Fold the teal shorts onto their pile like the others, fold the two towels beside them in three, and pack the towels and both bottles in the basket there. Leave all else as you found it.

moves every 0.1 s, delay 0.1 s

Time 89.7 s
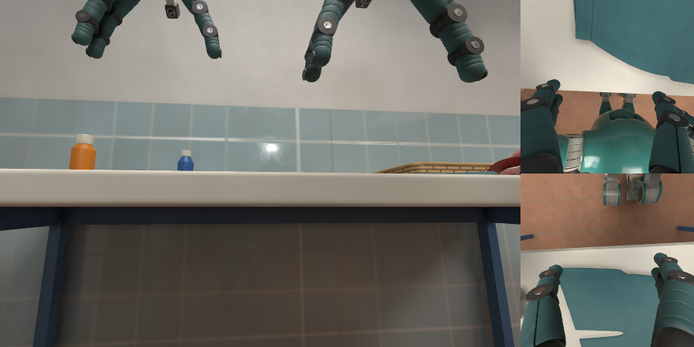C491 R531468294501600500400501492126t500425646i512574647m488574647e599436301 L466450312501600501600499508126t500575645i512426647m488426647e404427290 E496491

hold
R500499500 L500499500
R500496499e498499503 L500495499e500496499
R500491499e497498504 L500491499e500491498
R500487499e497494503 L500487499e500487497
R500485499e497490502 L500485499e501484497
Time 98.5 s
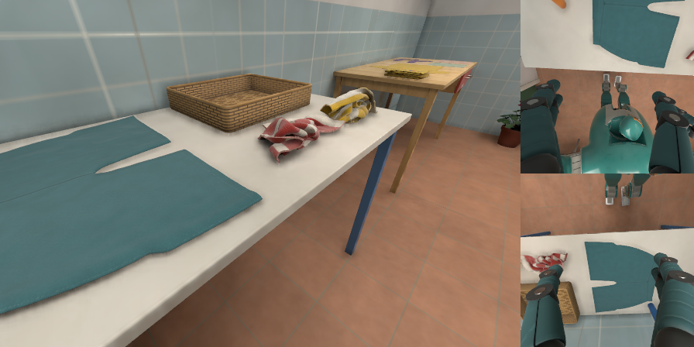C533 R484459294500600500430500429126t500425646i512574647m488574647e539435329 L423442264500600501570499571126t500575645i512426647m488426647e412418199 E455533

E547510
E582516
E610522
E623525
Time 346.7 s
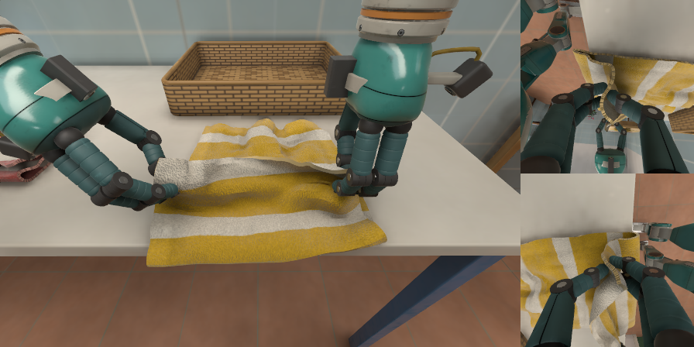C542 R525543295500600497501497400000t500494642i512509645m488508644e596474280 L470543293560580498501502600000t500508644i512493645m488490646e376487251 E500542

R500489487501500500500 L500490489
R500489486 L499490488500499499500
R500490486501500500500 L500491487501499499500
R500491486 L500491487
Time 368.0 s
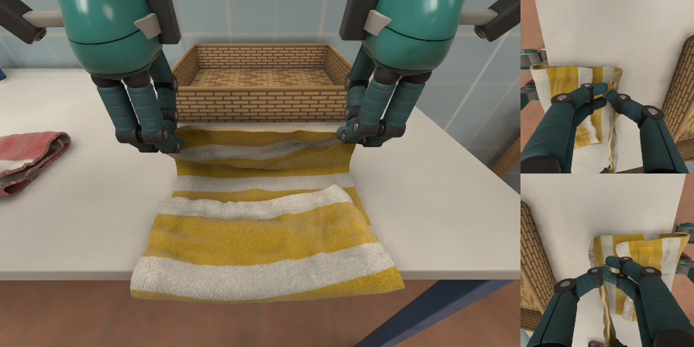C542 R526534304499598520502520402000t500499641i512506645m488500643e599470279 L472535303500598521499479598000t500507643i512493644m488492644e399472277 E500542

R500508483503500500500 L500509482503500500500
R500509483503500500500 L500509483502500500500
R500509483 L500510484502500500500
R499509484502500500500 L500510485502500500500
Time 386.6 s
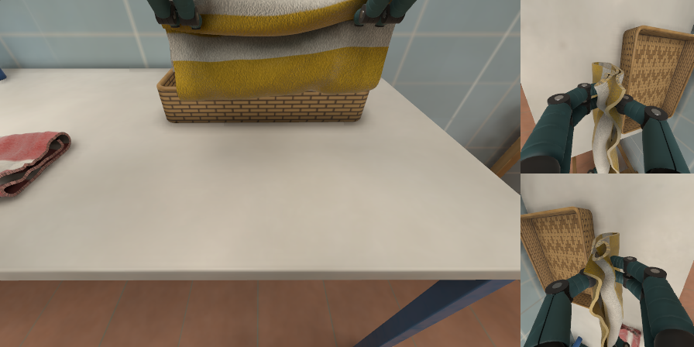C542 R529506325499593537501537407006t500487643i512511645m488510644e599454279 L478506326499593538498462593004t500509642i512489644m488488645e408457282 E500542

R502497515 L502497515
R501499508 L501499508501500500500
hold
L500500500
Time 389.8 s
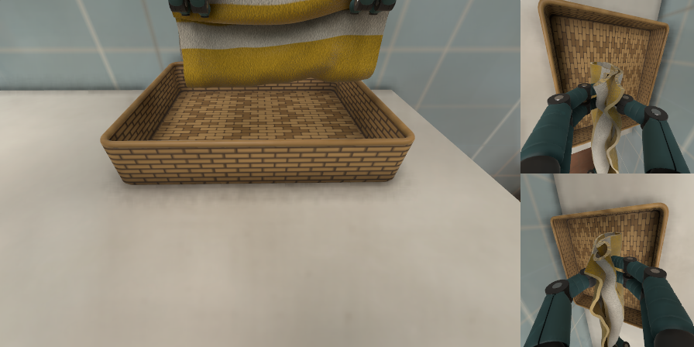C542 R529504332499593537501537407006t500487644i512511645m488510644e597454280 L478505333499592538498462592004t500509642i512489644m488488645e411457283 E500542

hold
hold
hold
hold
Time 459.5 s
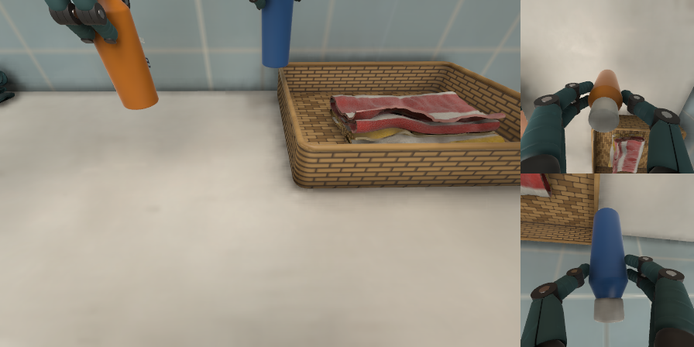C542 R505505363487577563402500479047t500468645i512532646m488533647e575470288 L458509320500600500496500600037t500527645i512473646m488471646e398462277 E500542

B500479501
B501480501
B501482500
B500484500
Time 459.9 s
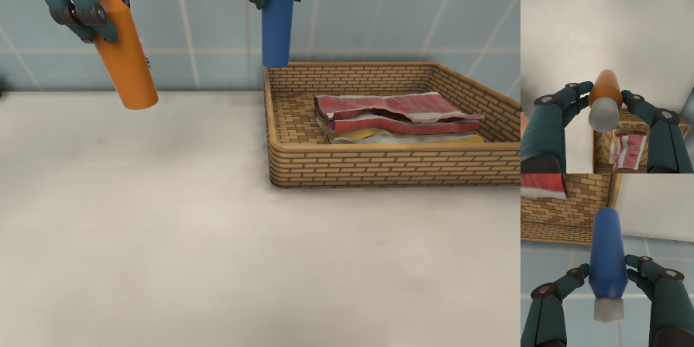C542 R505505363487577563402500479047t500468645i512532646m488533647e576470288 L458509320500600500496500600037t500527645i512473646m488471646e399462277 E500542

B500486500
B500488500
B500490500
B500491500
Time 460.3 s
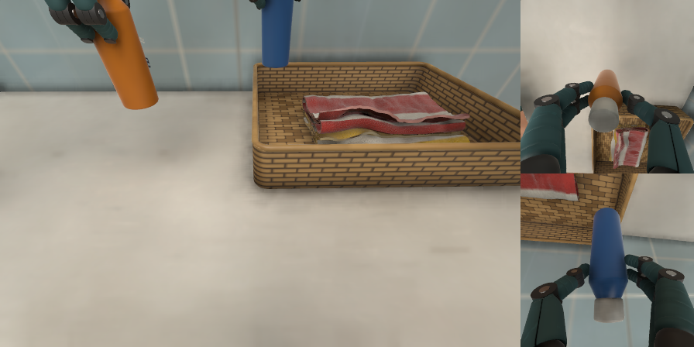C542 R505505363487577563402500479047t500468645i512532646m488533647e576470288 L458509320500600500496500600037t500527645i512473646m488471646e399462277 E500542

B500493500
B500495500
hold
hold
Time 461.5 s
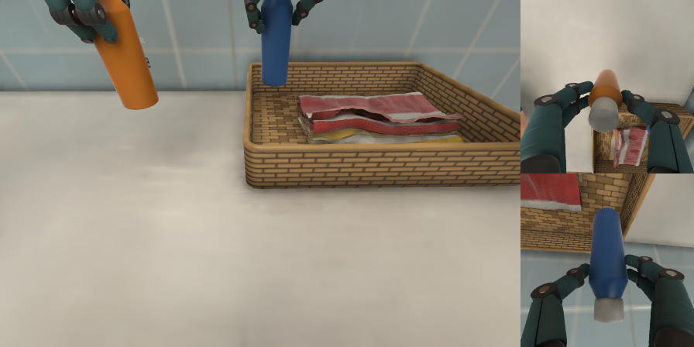C542 R505514363487577563402500479047t500468645i512532646m488533647e576475287 L458509320500600500496500600037t500527645i512473646m488471646e399462277 E500542

R501520499
R500520499
R499519499
R500516499
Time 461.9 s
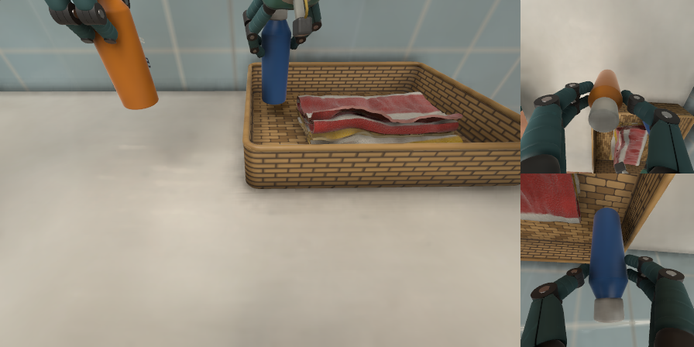C542 R505525362487577563402500480047t500468645i512532646m488533647e576481286 L458509320500600500496500600037t500527645i512473646m488471646e399462277 E500542

R500511499
hold
hold
R500499500
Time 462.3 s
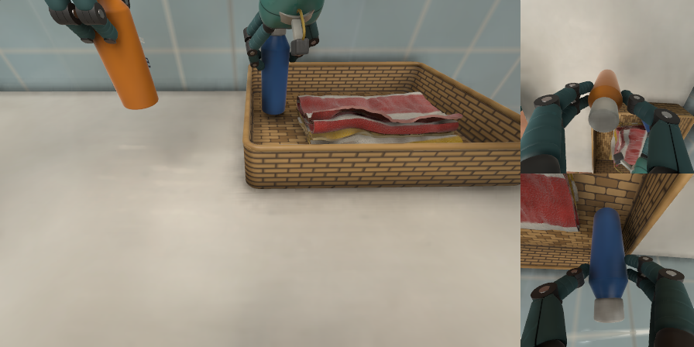C542 R505528362487577563402500480047t500468645i512532646m488533647e576483285 L458509320500600500496500600037t500527645i512473646m488471646e399462277 E500542

hold
hold
R500500499
R500501499
R500502500
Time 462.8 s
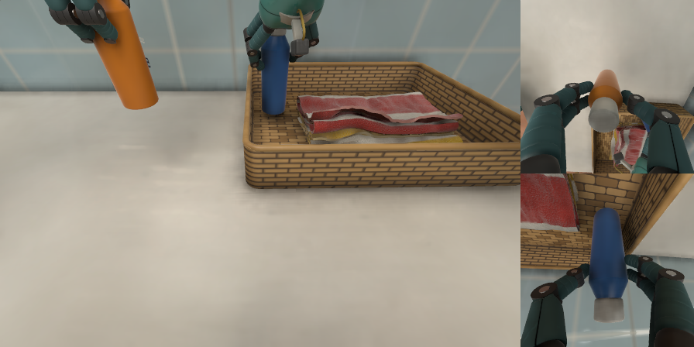C542 R505528362487577563402500480047t500468645i512532646m488533647e575483285 L458509320500600500496500600037t500527645i512473646m488471646e399462277 E500542

R500503500
R500503500
R500502499
R500501499
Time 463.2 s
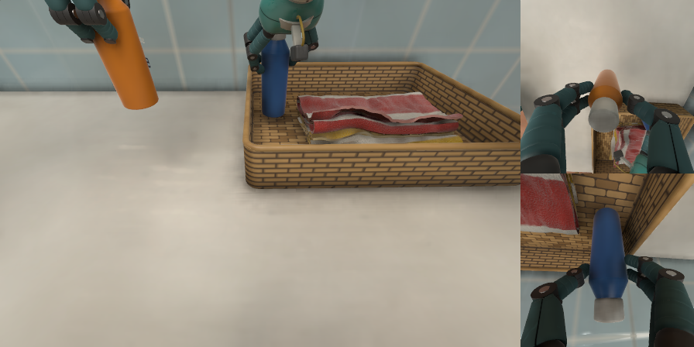C542 R505530362487577563402500480047t500468645i512532646m488533647e575484285 L458509320500600500496500600037t500527645i512473646m488471646e399462277 E500542

R500502499
R500503500
R500503500
R500502500
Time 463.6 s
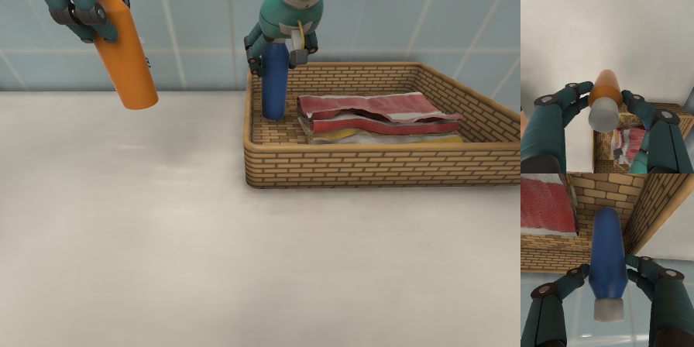C542 R505531362487577563402500480047t500468645i512532646m488533647e575485285 L458509320500600500496500600037t500527645i512473646m488471646e399462277 E500542

R500502499
R500502499
R500503499
R500505499
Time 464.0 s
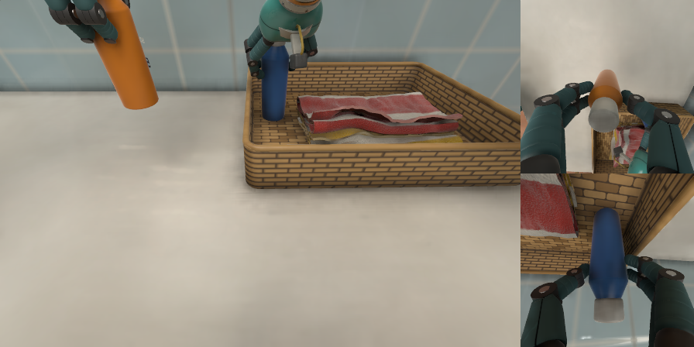C542 R505532363487577563402500480047t500468645i512532646m488533647e575485285 L458509320500600500496500600037t500527645i512473646m488471646e399462277 E500542

R500499499
hold
hold
hold
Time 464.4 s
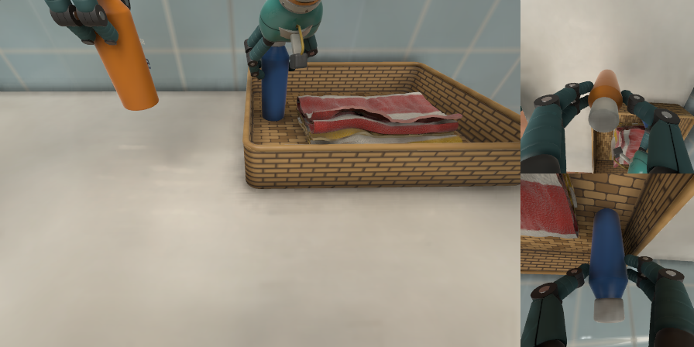C542 R505532362487577563402500480047t500468645i512532646m488533647e575485285 L458509320500600500496500600037t500527645i512473646m488471646e399462277 E500542

hold
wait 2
Rt500511498
R500500500t500506499i500496499m500494499
Rt500501500i500499500m500499500
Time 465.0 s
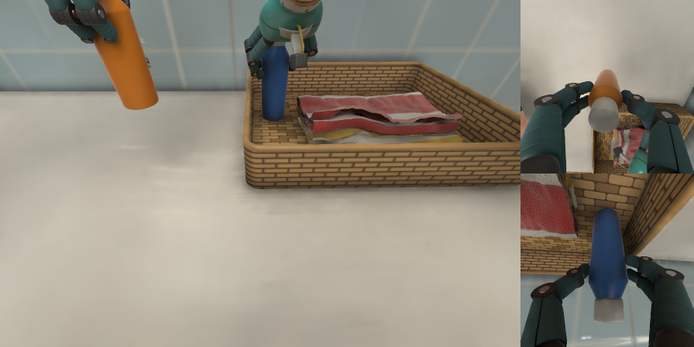C542 R506532362487577563402500480047t500468645i512531646m488533647e575485285 L458509320500600500497500600037t500527645i512473646m488471646e399462277 E500542

Rt500499500i500501500m500501500
Rt500498500i500503500m500503500
Rt500497500i500504500m500504500
Rt500497500i500504500
Rm500502500
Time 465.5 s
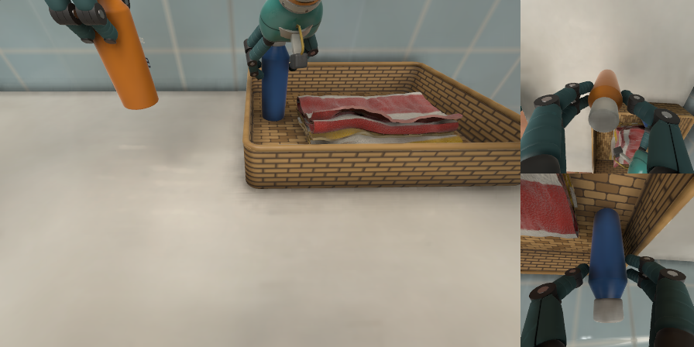C542 R505532362487577563402500480054t500465646i512535647m488536647e575485285 L458509320500600500496500600037t500527645i512473646m488471646e399462277 E500542

Rt500498500 L500499500
Rt500495500i500504500m500504500
Ri500504500
Rm500503500
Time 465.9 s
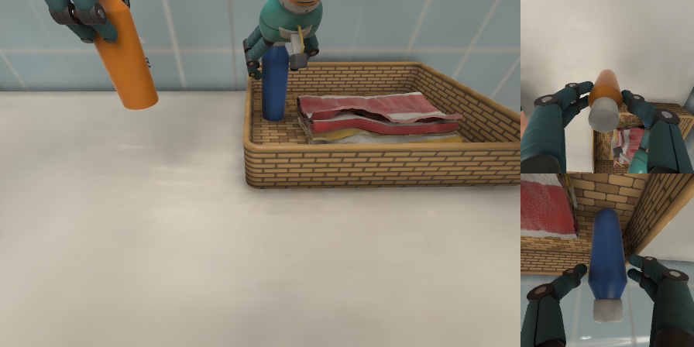C542 R505532362487577563402500480060t500461646i512538647m488538647e575485285 L458509320500600500496500600037t500527645i512473646m488471646e399462277 E500542

hold
Rt500496500i500505500m500504500
Ri500504500
hold
hold
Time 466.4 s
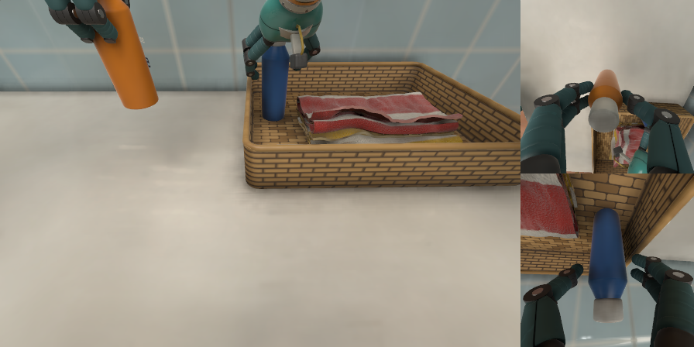C542 R506532362487577563402500480071t500455646i512543647m488544647e575485285 L458509320500600500496500600037t500527645i512473646m488471646e399462277 E500542

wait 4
R501496497
R501492493
R502487490
R503484487
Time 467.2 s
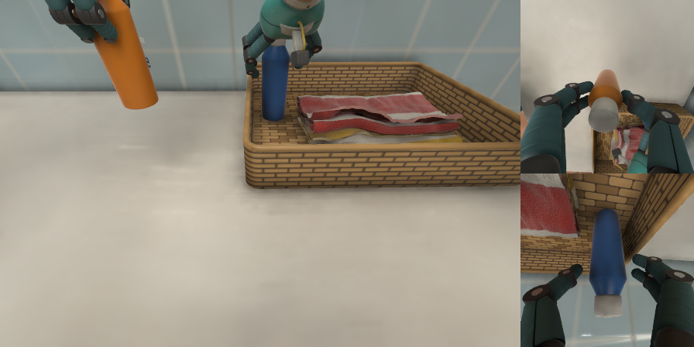C542 R506530361487577563402500480071t500455646i512543647m488544647e576485285 L458509320500600500496500600037t500527645i512473646m488471646e399462277 E500542

R503482486
R503483486
R502483486
R503482486
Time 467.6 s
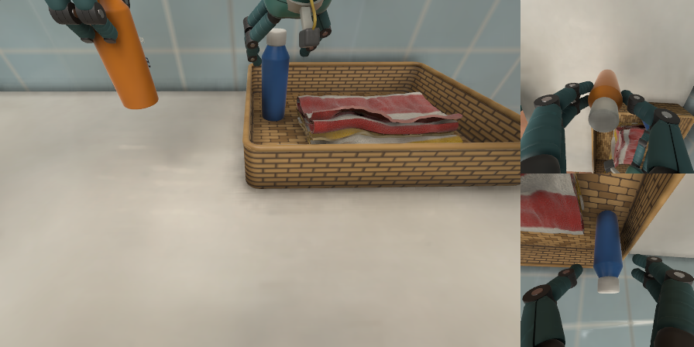C542 R507523355487577563402500479071t500455646i512543647m488544647e581482284 L458509320500600500496500600037t500527645i512473646m488471646e399462277 E500542

R503482486
R503483487
R502487489
R501490492
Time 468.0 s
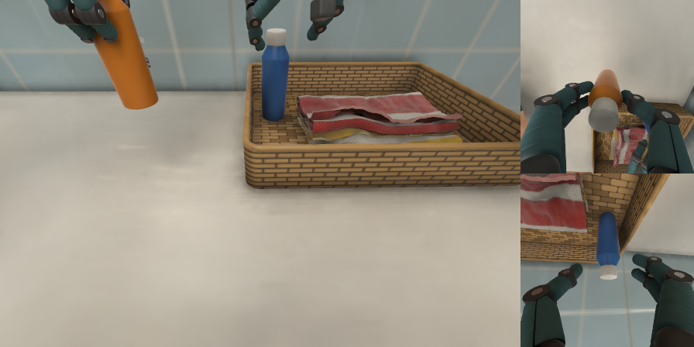C542 R509515348487577563402500479071t500455646i512543647m488544647e585478284 L458509320500600500496500600037t500527645i512473646m488471646e399462277 E500542

R501495496
hold
hold
R504500499498500500500t500501500i500499500
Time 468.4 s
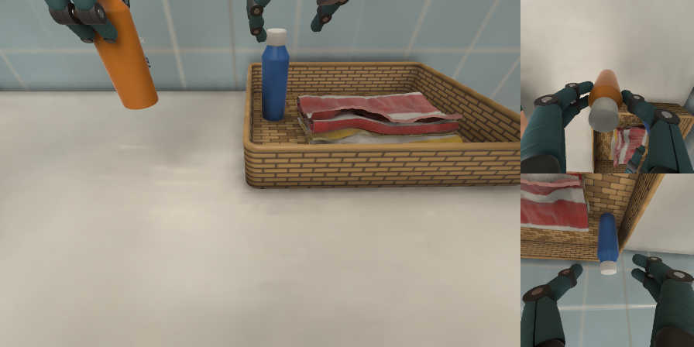C542 R509513347487577563402500479071t500455646i512543647m488544647e585478284 L458509320500600500496500600037t500527645i512473646m488471646e399462277 E500542

R509500498496501500500t500503500i500497500m500496500
R516501498494502500500m500498500
R520503498492503499500t500503500i500497500m500497500
R521504498491503499500
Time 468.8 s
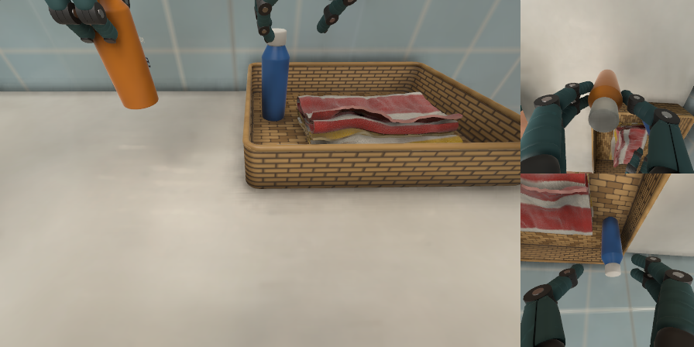C542 R514513346488581558402499481067t500458646i512541647m488542647e589476283 L458509320500600500497500600037t500527645i512473646m488471646e399462277 E500542

R519505498491503499500t500506500i500495500m500495500
R519506499491503499500t500505500i500495500m500495500
R518507500491503499500t500505500i500495500m500495500
R517508500491503499500t500504500i500495500m500495500
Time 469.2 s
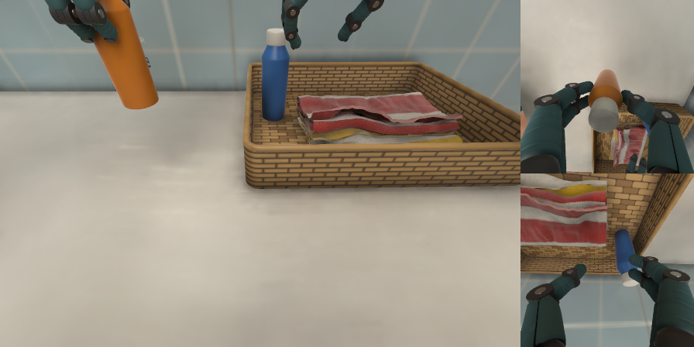C542 R522516345492588547401499486057t500463646i512537647m488537647e591475282 L458509320500600500496500600037t500527645i512473646m488471646e399462277 E500542

R516509500491503499500i500498500m500498500
R516511501490504499500t500507499i500495499m500495499
R517514502489504499500t500505500i500495500m500495500
R516517502490504499500t500505500m500495500
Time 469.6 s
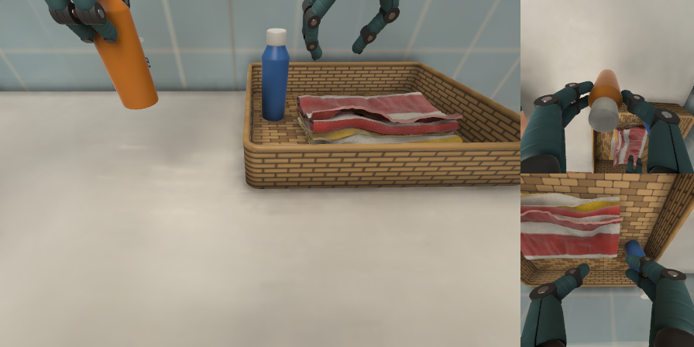C542 R530520345496594533400498491047t500468645i512532646m488533646e591476282 L458509320500600500496500600037t500527645i512473646m488471646e399462277 E500542

R514519501490503499500t500505500i500496500m500495500
R511520501490503499500i500495500m500495500
R508521501490504499500t500504500m500495500
R504522500493503499500i500496500m500495500
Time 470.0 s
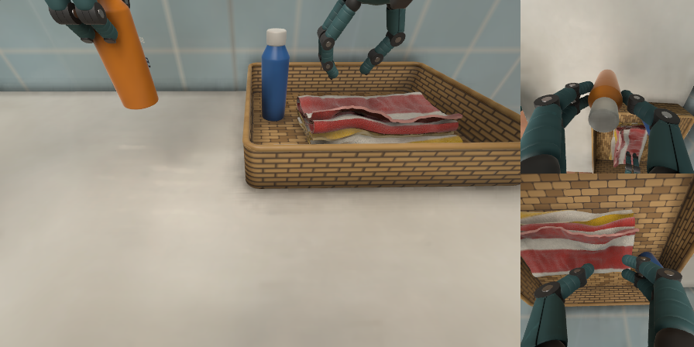C542 R535528346498598521400499495038t500473645i512528646m488528647e589478282 L458509320500600500496500600037t500527645i512473646m488471646e399462277 E500542

R501522499497501499500t500503500i500498500m500498500
R501518498499500499500t500507498i500495499m500495499
R500514498t500502500i500499500m500499500
R500508499t500498500
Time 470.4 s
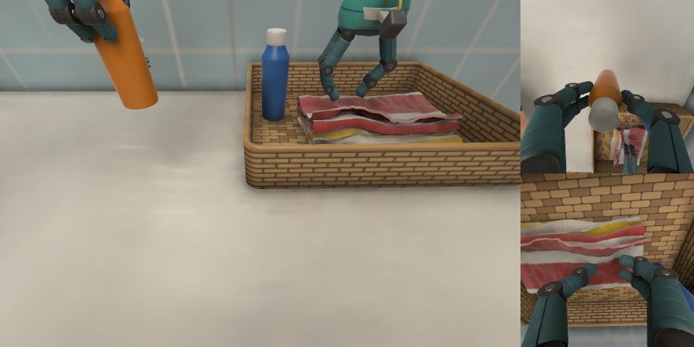C542 R536538345500599513400500498027t500479645i512523646m488523646e587482282 L458509320500600500497500600037t500527645i512473646m488471646e399462277 E500542

hold
hold
hold
hold
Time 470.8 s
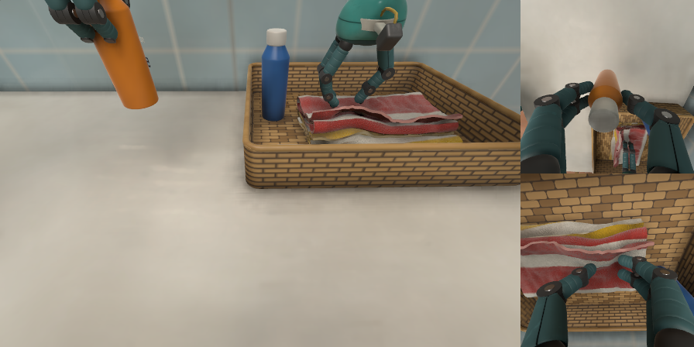C542 R536539345500599514400500498030t500475645i512523646m488523647e587482282 L458509320500600500496500600037t500527645i512473646m488471646e399462277 E500542

R500502499
R500504497
R500505497
R500505497
R500505497e503499499
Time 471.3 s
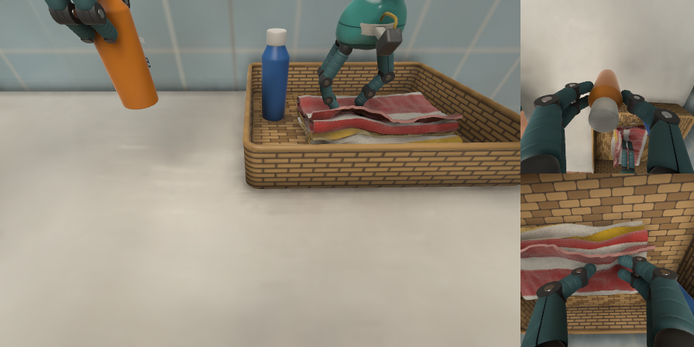C542 R536541344500599514400500498031t500475645i512523646m488523647e587483282 L458509320500600500496500600037t500527645i512473646m488471646e399462277 E500542

R500504497
R500504497
R500505497
R500505497
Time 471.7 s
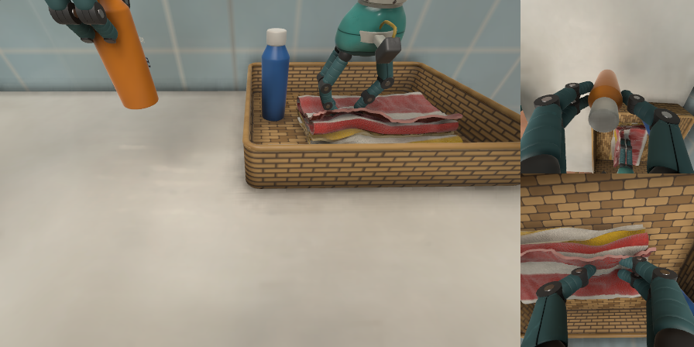C542 R536543342500599514400500498031t500475645i512523646m488523647e588484281 L458509320500600500497500600037t500527645i512473646m488471646e399462277 E500542

R500505497
R500505497
R500505497
R500505497
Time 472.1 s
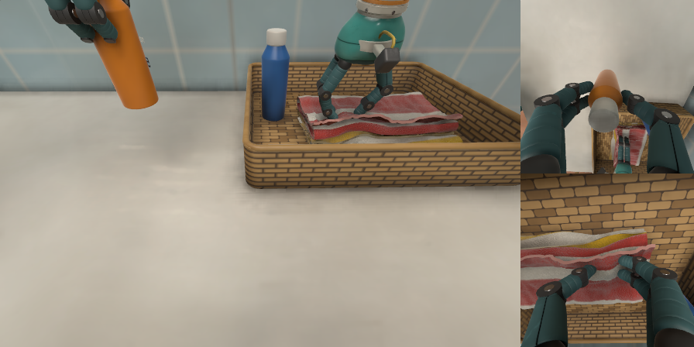C542 R536545341500599514400500498031t500475645i512523646m488523647e589485281 L458509320500600500496500600037t500527645i512473646m488471646e399462277 E500542

R500505497
R500505497
R500505497
hold
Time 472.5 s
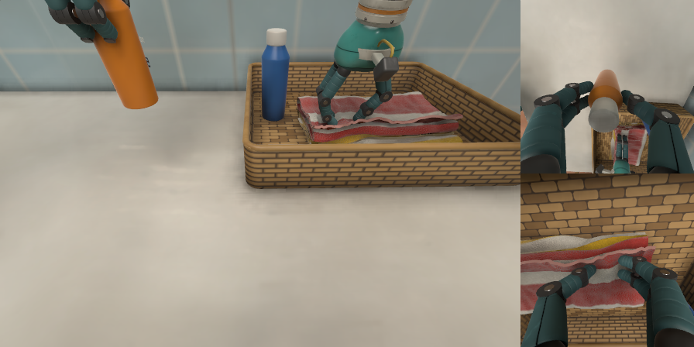C542 R536547340500599514400500498030t500475645i512523646m488523647e589486280 L458509320500600500496500600037t500527645i512473646m488471646e399462277 E500542

R500501499t500500501
hold
Ri500500501
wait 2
R500495500
R500489500 L501499500
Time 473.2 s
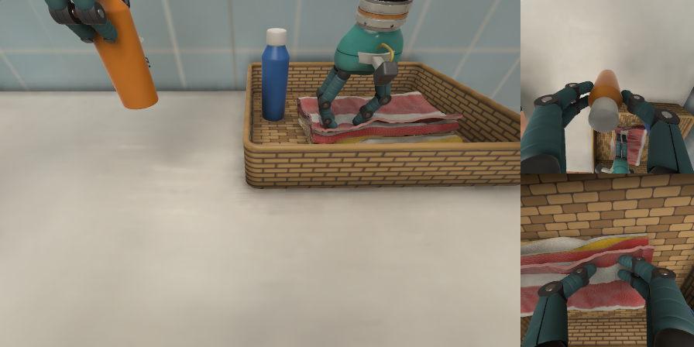C542 R536547340500599513400500498030t500476646i512523647m488523647e590486280 L458509320500600500496500600037t500527645i512473646m488471646e399462277 E500542

R500483500 L502499501
R500479500501501501500t500498500i500502500m500503500 L504499502
R501478499 L506500502
R503479498i500502499 L508500501
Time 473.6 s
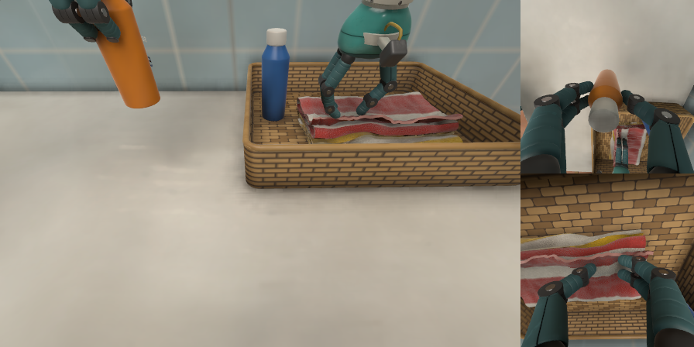C542 R536541340499599514400500499031t500475646i512523647m488523647e591483280 L459508320500600500496500600037t500527645i512473646m488471646e400462277 E500542

R506479497t500496499i500504499m500504500 L510500502
R509480496t500498500i500503500m500502500 L512500503
R512482494499500500500t500495500i500505500m500505500 L515500503
R514483492t500497500m500503500 L517500503
